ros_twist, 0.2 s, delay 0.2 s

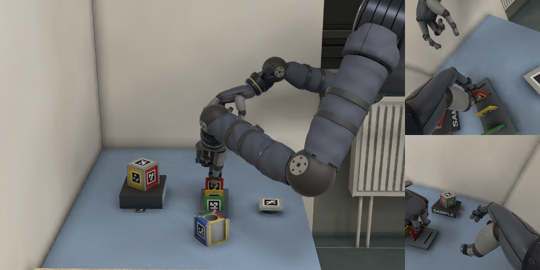R 515 -33 151, 7 49 -87, 95 24 21, 63, tips 15 8 124, 23 86 125, 6 86 125, -10 40 66, -21 39 60. L 470 139 68, 10 4 -99, -36 93 0, 0, tips 15 -39 124, 24 -53 126, 6 -54 125, -9 -40 61, -21 -40 55. Camera -88 1504 718, 37 -86 -34, -92 -39 -1

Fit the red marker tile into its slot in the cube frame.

right_twist: {linear: {x: 0.000, y: 0.000, z: 0.000}, angular: {x: 0.00, y: 0.00, z: 0.00}}
right_gripper: {position: 0.063}
right_thumb: {thumb_x: 0.000, thumb_y: 0.000, thumb_z: 0.000}
right_index: {index_x: 0.000, index_y: 0.000, index_z: 0.000}
right_middle: {middle_x: 0.000, middle_y: 0.000, middle_z: 0.000}
right_ring: {ring_x: 0.000, ring_y: 0.000, ring_z: 0.000}
right_little: {little_x: 0.000, little_y: 0.000, little_z: 0.000}
left_twist: {linear: {x: -0.036, y: 0.069, z: 0.078}, angular: {x: 0.07, y: -0.06, z: 1.04}}
left_gripper: {position: 0.000}
left_thumb: {thumb_x: 0.000, thumb_y: 0.000, thumb_z: 0.000}
left_index: {index_x: 0.000, index_y: 0.000, index_z: 0.000}
left_middle: {middle_x: 0.000, middle_y: 0.000, middle_z: 0.000}
left_ring: {ring_x: 0.000, ring_y: 0.000, ring_z: 0.000}
left_little: {little_x: -0.002, little_y: -0.004, little_z: -0.005}
